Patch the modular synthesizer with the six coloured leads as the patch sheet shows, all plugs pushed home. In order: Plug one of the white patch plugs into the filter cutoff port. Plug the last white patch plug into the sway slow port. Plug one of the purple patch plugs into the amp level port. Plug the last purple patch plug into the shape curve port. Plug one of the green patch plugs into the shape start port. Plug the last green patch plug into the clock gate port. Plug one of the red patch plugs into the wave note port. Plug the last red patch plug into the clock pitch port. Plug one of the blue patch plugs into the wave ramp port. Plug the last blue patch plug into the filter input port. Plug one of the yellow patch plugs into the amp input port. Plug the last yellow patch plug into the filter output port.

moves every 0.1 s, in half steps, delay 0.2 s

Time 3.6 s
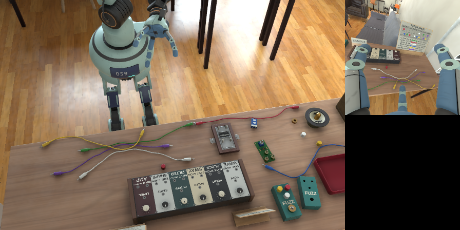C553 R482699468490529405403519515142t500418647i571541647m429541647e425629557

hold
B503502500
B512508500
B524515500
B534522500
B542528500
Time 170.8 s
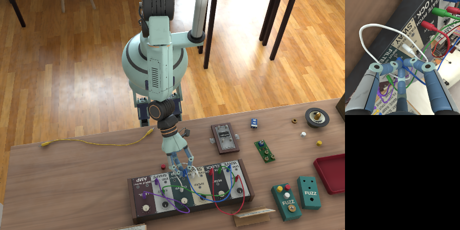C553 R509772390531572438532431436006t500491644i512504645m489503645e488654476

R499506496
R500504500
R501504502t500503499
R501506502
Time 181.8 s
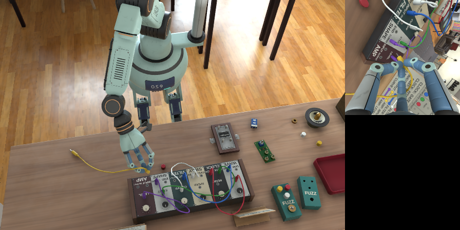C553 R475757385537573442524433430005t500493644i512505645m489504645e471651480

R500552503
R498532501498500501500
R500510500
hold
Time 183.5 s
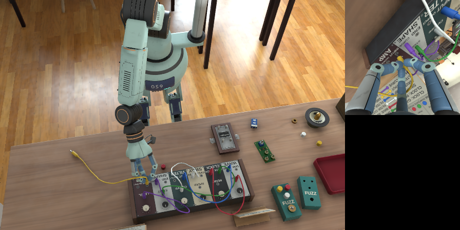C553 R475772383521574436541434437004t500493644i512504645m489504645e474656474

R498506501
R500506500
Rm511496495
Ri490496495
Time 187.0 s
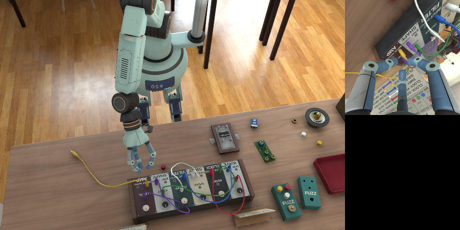C553 R472765391521574436541434437025t500480646i518511646m482511646e474650481

R494458518512496505500
R490468516518494508500
R482476516522492513500
R466482516527490516500
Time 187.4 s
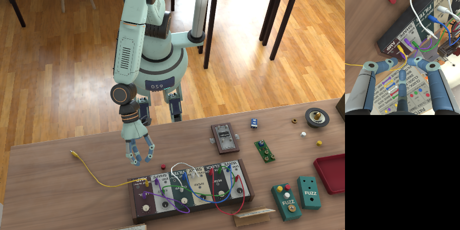C553 R471757395521577439543437435025t500480646i518511646m482511646e475644488

R448482516533490520500
R419484516538490523500
R397488517543488526500
R388494520546488529500
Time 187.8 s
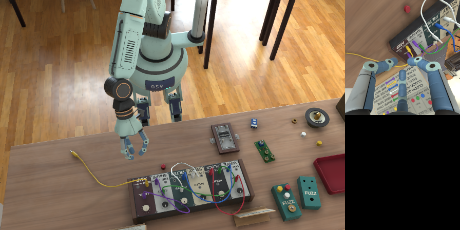C553 R464752399515589457554456428025t500480646i518511646m482511646e475643491

R386498521546488532500
R386504524546488535500
R386514524546488535500
R392524524546490535500
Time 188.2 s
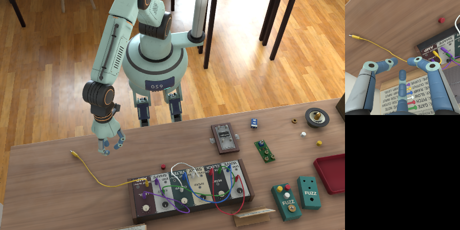C553 R440750404498599488566492425025t500480646i518511646m482511646e469648484

R402532524543490535500
R424540522542490537500
R450550519540490537500
R469570516537492534500
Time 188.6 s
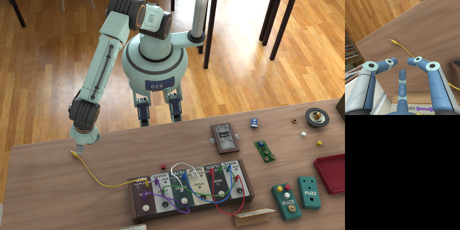C553 R416754411473594519568533435025t500480646i518511646m482511646e463661472

R480590514530494529500
R489596512517496517500
R492594509
R495578507
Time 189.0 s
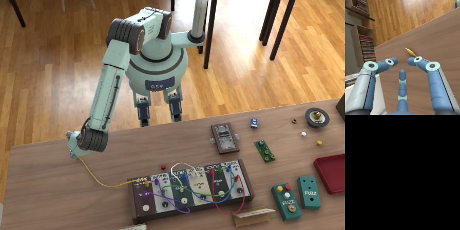C553 R406768415450577540559564451025t500480646i518511646m482511646e462677461

R498558504
R501530502
R501510502
hold
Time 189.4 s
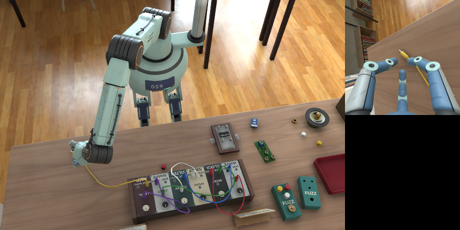C553 R405784416448574542558567453025t500480646i518511646m482511646e461687456

hold
R488516513500498500500
R477532525
R478534524500498500500
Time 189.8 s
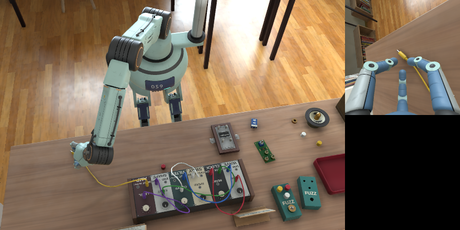C553 R405785416448574542558567453025t500480646i518511646m482511646e461687456

R486526515
R489518509
R491514505
R495508504
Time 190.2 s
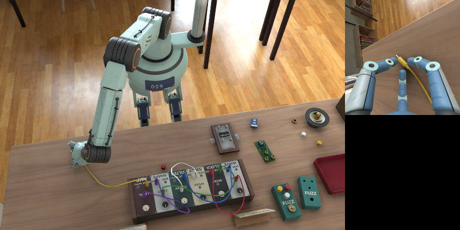C553 R401792421447574541558567454025t500480646i518511646m482511646e458689456

hold
Ri501501501m499501501
hold
Rt500504500i498499501m503500501
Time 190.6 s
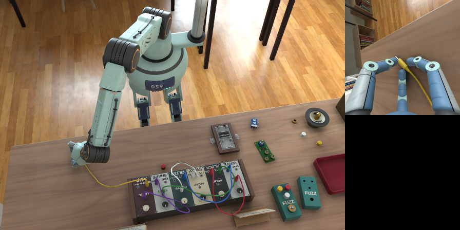C553 R400793421447574541558567454024t500480646i517509646m482509646e458690456

R500508500i497499501m503499501
R500512500t500504501i496499501m503499501
R500514500t500504501i496499501m504500501
R498514501t500505500i496500501m504501501
R500512503t500506499i496501501m504502501
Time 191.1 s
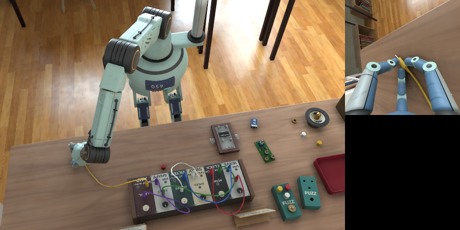C553 R400794421447574541558567454014t500484647i514505646m486505645e458690456

R498512504t500503498i497503500m502504500
Rt500506497i494502498m506502498
Rt500509495i490500495m510500496
Rt500510495i490499495
Rt500507497i493501498m507501498
Rt500505498i495501499m506502499
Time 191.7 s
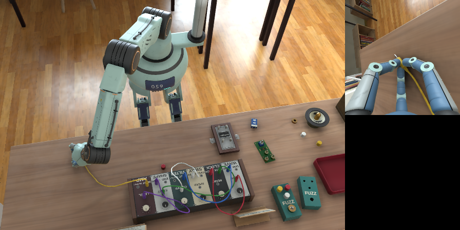C553 R400795421447574541558567454008t500487646i511502645m488502645e458691455

hold
R498508501
R498486501499500498500
R500458503496502495500
R503426500490506485500t500504498i492499496m507499497
R510402497482508476500t500503498m508498496
R526390491478510474500t500504498i490498495m509497495
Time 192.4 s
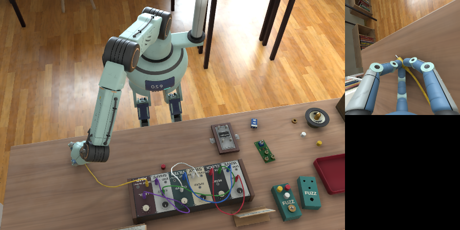C553 R400791422448575541559566453007t500491645i512503646m488505646e458687457

R544388484477512473500i489497495m510496495
R560388478475512471500
R574398476475512471500
R587424473472512471500m510497495
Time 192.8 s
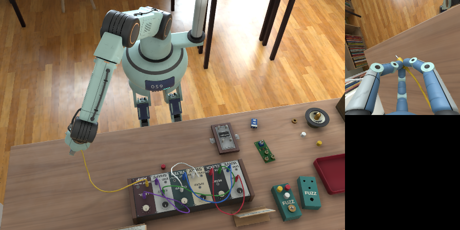C553 R406769419466589530565546440005t500493644i511503646m489505645e459668468

R600446467468514469500
R612470462466514466500
R618490460466514466500
R621500460466514469500
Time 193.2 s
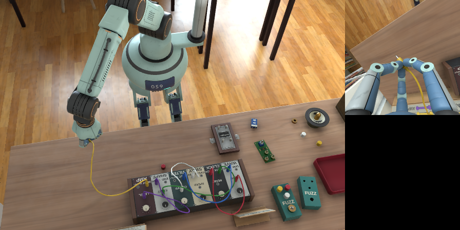C553 R425751413488599512566517427005t500492644i511503646m488504645e464654478

R622502461467512473500m510498495
R622502461468512475500t500502499
R622504461468512475500
R624506460466512476500
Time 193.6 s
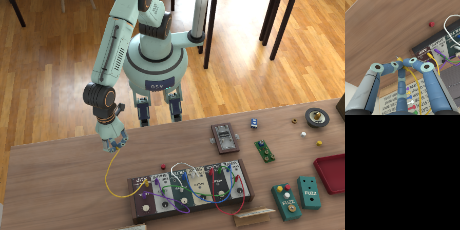C553 R452750403509599486559483421005t500492644i511503646m489504645e471648484

R618508462468510478500i489498494
R617514461469510479500
R608522466470510481500
R576526478473508484500m511498495
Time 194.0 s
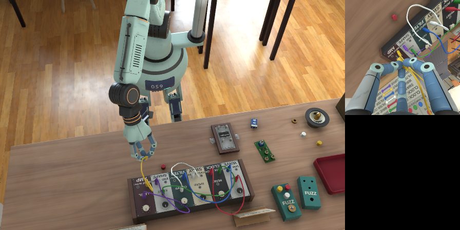C553 R478750394523590462547455424005t500492644i511503646m489504645e478645487

R543530489478506487500i489498495
R519548497482506489500
R507566502485506492500
R504564502
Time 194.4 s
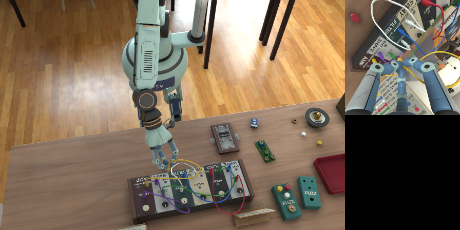C553 R495755388530577444536436432005t500493644i511503645m489505645e482646485

R511554504
R521536506
R526516506
R518506506
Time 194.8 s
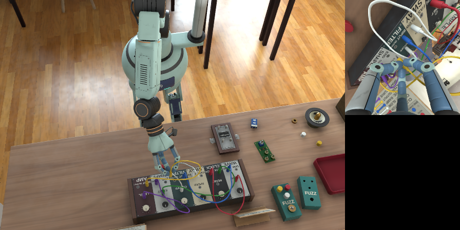C553 R497768388531572438532431435005t500493644i511503646m489505645e483652477

R507502502
hold
hold
hold
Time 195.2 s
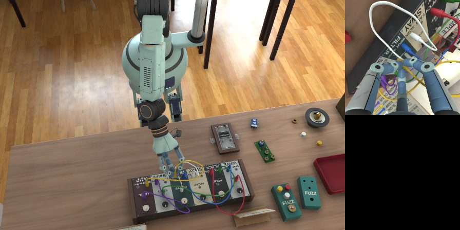C553 R501770389531572438532431436005t500493644i511503646m489505645e484653476

R500506500
R500512497
R499512493t500504499i489497495m510496495
R498510491
R499506496
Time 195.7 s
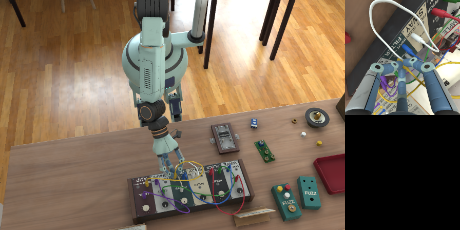C553 R501772388531572438532431436005t500493644i511503646m489505645e484654475

R500506500t500504498
Ri488496494
R501506502
hold
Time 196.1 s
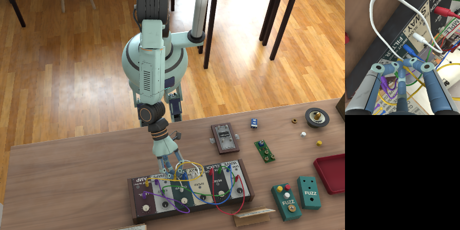C553 R501773388531572438532431436004t500494644i511504646m489505645e484656474

hold
hold
R500508500
R500514500t500506496i484494491m514493492
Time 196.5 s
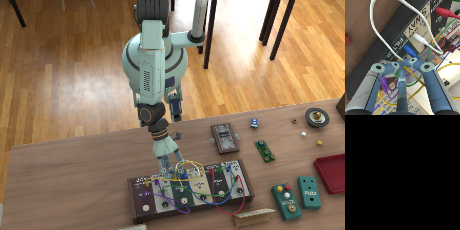C553 R501774388531572438532430436004t500494644i511504646m489505645e484656474

R499518498t500507496m515492491
R499520498
R500522500i484493491
R501524502
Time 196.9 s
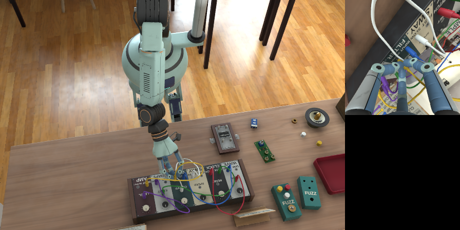C553 R501775388531572437532430436003t500495643i511505646m489506645e484657473

R500520500
hold
hold
R500506500
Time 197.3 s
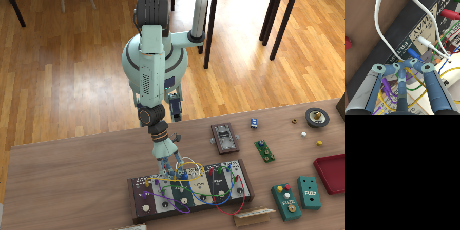C553 R500777388531571437532430436002t500497642i510506646m489505645e484658471

R500500500t500498500i490494494m510496495
R502498499t500489503i500500498m500502499
R500498500t500483504i507504500m494506501
R498496504t500485504i508505501m493507502
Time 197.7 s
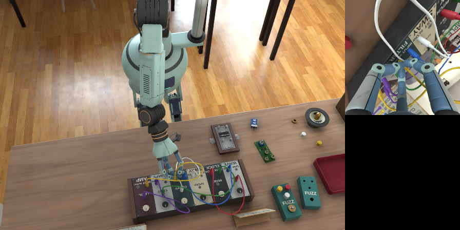C553 R501777388531572437532430436003t500495643i510506646m489504645e484658472

R495490510i508505502m493507502
R490478519m497503501
R485466526i502501501m499500500
R485458529i499500500
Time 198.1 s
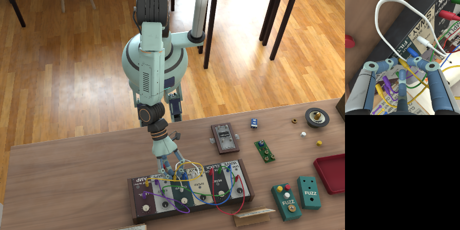C553 R500775390531572438532431436026t500479647i518511646m482511647e484657473

R485458529
R492474518
hold
R500500500
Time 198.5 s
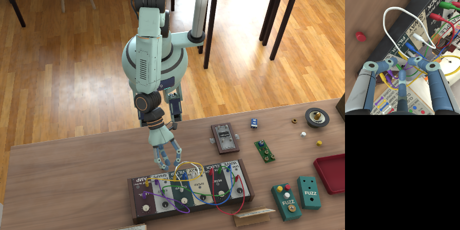C553 R497767396531572438532430436027t500479647i519511647m481511647e483649481

hold
R498496501t500495500i505502500m496503500
R495482507t500493500i506503500m495503500
R490462513m495503500
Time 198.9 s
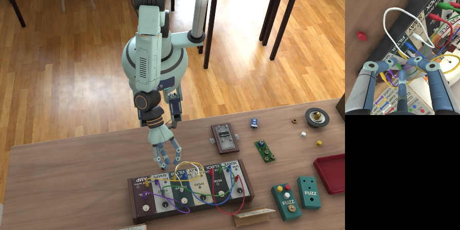C553 R497766396531572438532431436027t500478647i518511647m481511647e482648482

R488442523496502498500
R489430533495506497500
R494420545493508495500
R496416554492508497500
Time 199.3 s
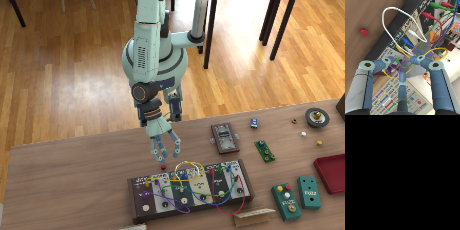C553 R495756400530571436531429437039t500472647i524514647m476514647e482643489

R497422555493508498500
R502434551495506497500
R504452541496504498500
R503468531496504498500
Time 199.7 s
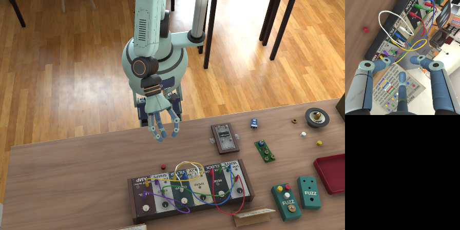C553 R494739411528566430525425439040t500472647i524514647m476514647e484633509

R503484516
hold
hold
hold
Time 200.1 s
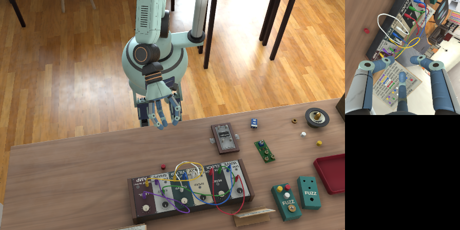C553 R494733417527564428523423440040t500472647i524514647m476514647e485630521

hold
hold
hold
hold
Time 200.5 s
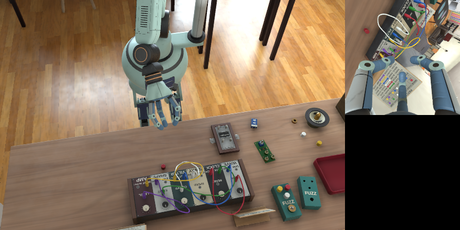C553 R494733416527564428523423440040t500472647i524514647m476514647e485630521

hold
hold
hold
hold
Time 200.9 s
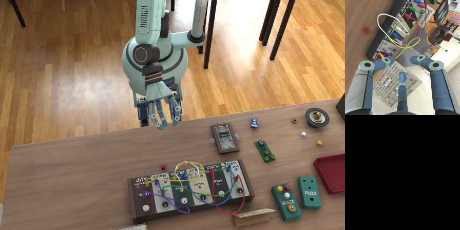C553 R494733416527564428523423440040t500472647i524514647m476514647e485630521

done
